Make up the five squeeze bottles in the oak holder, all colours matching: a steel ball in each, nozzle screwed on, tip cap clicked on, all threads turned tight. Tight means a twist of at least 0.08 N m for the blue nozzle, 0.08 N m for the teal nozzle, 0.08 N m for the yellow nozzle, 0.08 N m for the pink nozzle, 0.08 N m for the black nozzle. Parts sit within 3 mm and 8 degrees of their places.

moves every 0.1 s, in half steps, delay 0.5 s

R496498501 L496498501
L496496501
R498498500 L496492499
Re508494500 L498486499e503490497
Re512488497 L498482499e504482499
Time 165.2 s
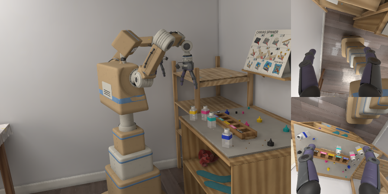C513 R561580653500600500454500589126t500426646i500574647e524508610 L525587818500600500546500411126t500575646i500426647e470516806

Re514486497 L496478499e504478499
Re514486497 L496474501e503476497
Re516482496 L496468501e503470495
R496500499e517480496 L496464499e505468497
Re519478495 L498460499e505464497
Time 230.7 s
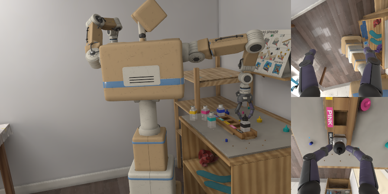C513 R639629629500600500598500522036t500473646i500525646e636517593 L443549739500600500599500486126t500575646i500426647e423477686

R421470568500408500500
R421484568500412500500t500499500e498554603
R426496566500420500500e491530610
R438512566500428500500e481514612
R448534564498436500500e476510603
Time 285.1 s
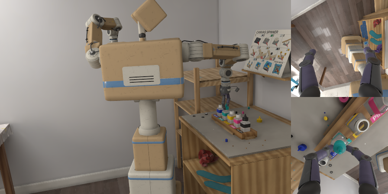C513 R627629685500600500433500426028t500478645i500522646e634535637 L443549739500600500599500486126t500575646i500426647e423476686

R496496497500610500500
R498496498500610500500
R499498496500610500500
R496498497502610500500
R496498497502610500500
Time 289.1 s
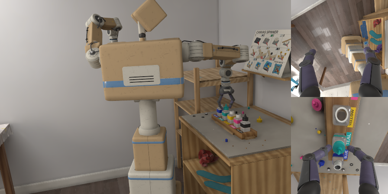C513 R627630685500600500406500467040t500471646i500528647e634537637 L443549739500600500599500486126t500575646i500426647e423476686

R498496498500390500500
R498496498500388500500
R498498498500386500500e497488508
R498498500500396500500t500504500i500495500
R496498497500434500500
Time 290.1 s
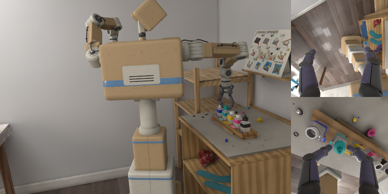C513 R627630685500600500568500427037t500473646i500526647e634532639 L443549739500600500599500486126t500575646i500426647e422476686

R498498498500506500500t500510497i500483494
R498498498500542500500t500514495i500478491
R496496499500584500500i500480492
R496498497500604498500t500514495i500479492
R498498498500608498500i500480493
R498496498500608500500
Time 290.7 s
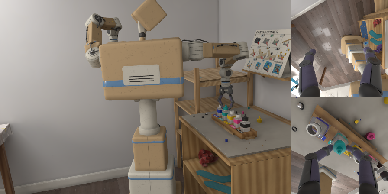C513 R627630685500600500571500430030t500476646i500523647e634532639 L443549739500600500599500486126t500575646i500426647e422476686

R498496498502608500500
R496496497500606500500
R496496497500606500500e499502506
R498498500500608500500
R498496498500608500500
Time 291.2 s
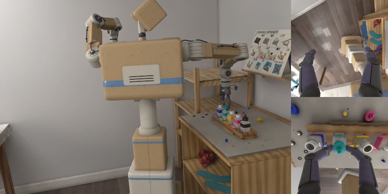C513 R627630685500600500510500401028t500477645i500521646e634534638 L443549739500600500599500486126t500575646i500426647e422476686

R498496498500606500500
R496498497500608500500
R496498497500608500500
R496496497500608500500
R498496498500610500500
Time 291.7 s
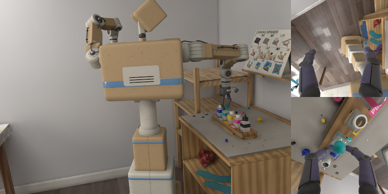C513 R627630685500600500422500437028t500477645i500522646e634536638 L443550739500600499599500486126t500575646i500426647e423477686

R498496498500608500500
R496498497500606500500e497502504
R496498497500608500500
R498496500502608500500
R498498498500608500500
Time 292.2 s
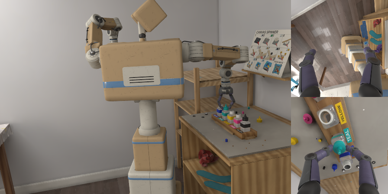C513 R627630685500600500404500530028t500477645i500521646e634538637 L443549739500600500599500486126t500575646i500426647e423477686

R498498498500606500500
R496496497500606500500
R496496497500606500500
R496496497500604500500
R498496498500580498500e497502506
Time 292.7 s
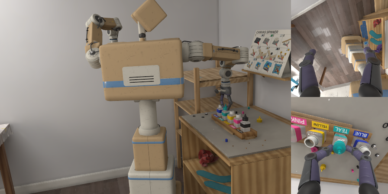C513 R627630685500600500473500596028t500477645i500522646e634539637 L443549739500600500599500486126t500575646i500426647e423477686

R498496500500554498500
R496496499500530500500
hold
hold
hold
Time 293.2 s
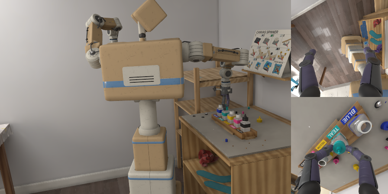C513 R627630685500600500564500577028t500477645i500522646e634542636 L443549739500600500599500486126t500575646i500426647e423477686

R496496499502524500500
R496498499502544500500
R496498499500534500500
hold
R498498500
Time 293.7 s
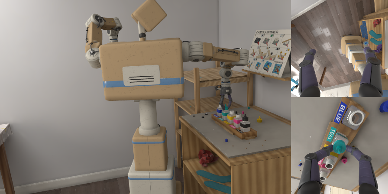C513 R627630685500600500581500558027t500478645i500521646e634542636 L443549739500600500599500486126t500575646i500426647e423476686

hold
hold
R496496497t500509497i500485495
Rt500503499i500495499
Rt500499500i500501500
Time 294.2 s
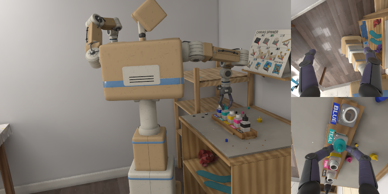C513 R627630685500600500591500541025t500479645i500521646e633542636 L443549739500600500599500486126t500575646i500426647e423476686

R498494498t500497500i500503500
R504488487t500495500i500505500
R511480471
R519474447500502500500t500498500i500504500
R525470425t500499500
R526468407t500498501i500502500
R522470396500502500500
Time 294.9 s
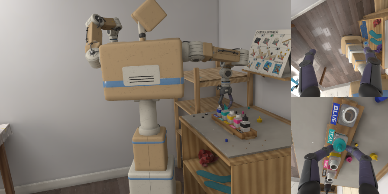C513 R627630685500600500591500541030t500476645i500523646e634542636 L443549739500600500599500486126t500575646i500426647e423476686

R517470391
R511472388500502500500i500501500
R507474388500504500500e490444405
R505474389e479448407
R501476389500502502500
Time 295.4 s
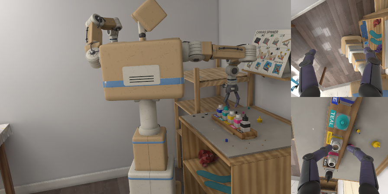C513 R633623667500600500592500540038t500472645i500527646e638535621 L443549739500600500599500486126t500575646i500426647e422476686

R501478389498502502500
R499482398
R496488416
R497494437
R499498459
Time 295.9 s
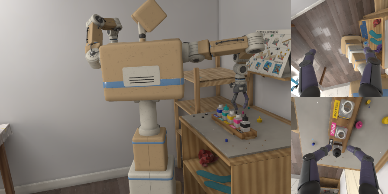C513 R636617638501600501593499538040t500471646i500528646e637520594 L443549739500600500599500486126t500575646i500426647e423477686

R499500480
hold
hold
hold
hold
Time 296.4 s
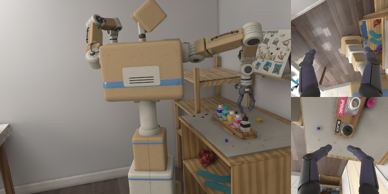C513 R636614616500600500593500537040t500471646i500528646e628508577 L443549739500600500599500486126t500575646i500426647e424477686

B505500503
B514501509
B523503515
B531504520
B538505525
B542505528
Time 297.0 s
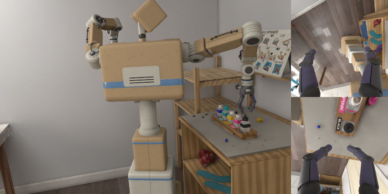C513 R637615615500600500593500537040t500471646i500528646e627507576 L443549739500600500599500486126t500575646i500426647e423477686

B543505529
B543505528
B540505526
B535505523
B526503517
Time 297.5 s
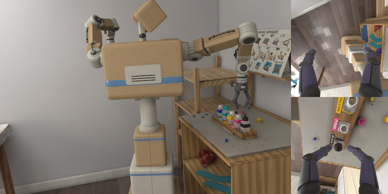C513 R636615640500600500590500543040t500471646i500528646e629507597 L435549751500600500600500493126t500575646i500426647e420477695

B518502512
B509501506
B506500504
B511499507
B521498514
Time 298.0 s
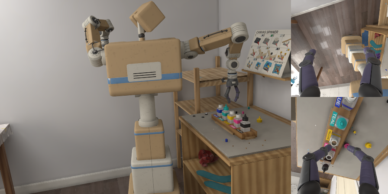C513 R634615674500600499586500551040t500471646i500528646e630507631 L422550766500600499600500502126t500575646i500426647e412477708

R496498509500500500500 B530498519
B537498523
B541498526
B543498529
R498496495 B542498528
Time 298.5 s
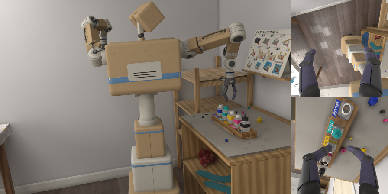C513 R633615683500600500584500554040t500471646i500528646e630507642 L419549768500600500600500505126t500575646i500426647e410477712

B540498526
B535498523
B529498519
B521498513
B511499507
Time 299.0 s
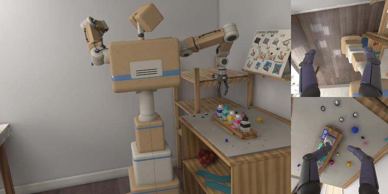C513 R629615718500600500579500562040t500471646i500528646e631507674 L409550783500600499599500514126t500575646i500426647e406477724

hold
hold
hold
hold
hold
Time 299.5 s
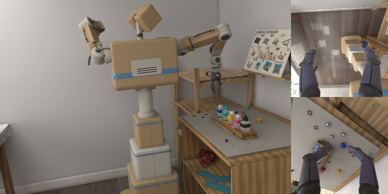C513 R625615742500600500575500567040t500471646i500528646e629507701 L400550792500600499598500521126t500575646i500426647e400477734

hold
hold
hold
hold
hold
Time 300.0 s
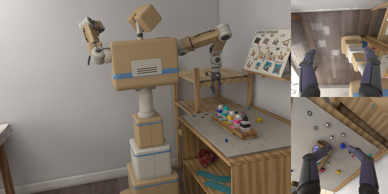C513 R625615742500600500574500567040t500471646i500528646e629507702 L400549791500600500598500521126t500575646i500426647e400477734

R513500498
R529504498
R549516499500492496500
R569528501502482492500t500505500i500495500
R586536504503468488500
